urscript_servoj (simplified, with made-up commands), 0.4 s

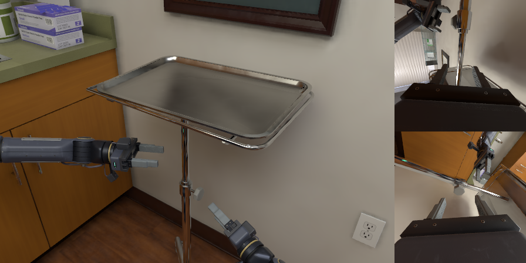R joints 35 87 32 46 47 75 -67, 657 -143 609, 29 94 16, -47 0 88, 71. L joints 44 78 64 82 22 28 -116, 646 59 729, 46 -89 0, 89 46 0, 61. Torso joints 256. Camera 87 -476 1269, 70 49 -51, 58 -82 0
right: servoj([0.6074, 1.5258, 0.5640, 0.8057, 0.8213, 1.3177, -1.1677])
right: rq_move(90)
left: servoj([0.7706, 1.3660, 1.1230, 1.4315, 0.3926, 0.4902, -2.0256])
left: rq_move(114)
set_torso([0.256])

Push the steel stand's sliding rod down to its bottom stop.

right: servoj([0.6180, 1.5255, 0.5603, 0.7973, 0.8160, 1.3360, -1.1629])
left: servoj([0.7925, 1.3563, 1.1234, 1.4438, 0.3900, 0.5048, -2.0227])
